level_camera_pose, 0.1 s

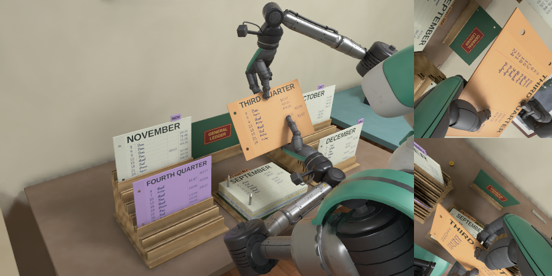R 173 381 961, 30 85 -42, -48 52 70, 1, tips 16 37 125, 26 54 126, 7 52 124, -10 43 56, -22 42 51. L 247 453 941, -19 -80 58, 44 -59 -68, 0, tips 16 -41 123, 18 -53 126, 4 -51 125, -12 -49 122, -27 -49 109. Base. Camera 738, 1 48 88, 100 -2 0
R543595490530585458452552570001t500500500i500500500m500500500r500500500l500500500 L562613485481420558544441432000t500500500i500500500m500500500r500500500l500500500 B500500500

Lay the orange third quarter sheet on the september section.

R543595490530585457452552570003t499500499i499501499m499504500 L562613485481420558543441432000t503471485i502521490m501509496r501503498l499499501
